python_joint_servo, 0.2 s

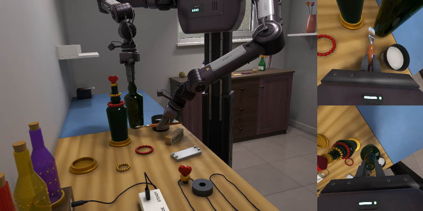R joints 96 74 -115 129 -75 -11 41, 330 -290 266, -1 -1 -100, -98 -22 1, 26. L joints 44 13 -101 76 -23 -12 -119, 332 -153 55, 1 -62 -78, -94 -28 20, 10. Torso joints 930. Base. Camera 1203 327 429, -84 -47 -27, -47 88 -6
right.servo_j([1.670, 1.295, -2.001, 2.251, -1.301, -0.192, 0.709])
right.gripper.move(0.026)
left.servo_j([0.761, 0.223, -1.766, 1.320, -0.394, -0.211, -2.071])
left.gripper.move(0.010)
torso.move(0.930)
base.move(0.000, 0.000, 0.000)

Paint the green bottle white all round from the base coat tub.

right.servo_j([1.670, 1.314, -1.998, 2.258, -1.289, -0.192, 0.650])
right.gripper.move(0.000)
left.servo_j([0.783, 0.244, -1.754, 1.377, -0.424, -0.232, -2.048])
left.gripper.move(0.000)
